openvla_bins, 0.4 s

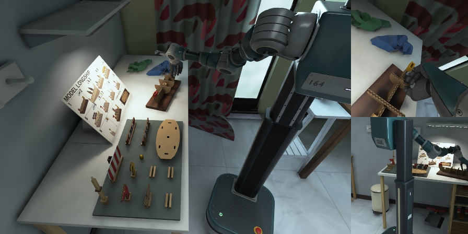R -16 -278 1212, -6 76 65, 19 -63 76, 10, tips 17 37 124, 22 63 123, 5 61 122, -13 71 122, -28 74 109. Base. Camera 695, 1 -75 -67

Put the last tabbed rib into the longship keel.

124 140 76 130 106 109 61 127 124 128 128 129 128 127 131 130 128 125 128 128 125 128 128 128 128
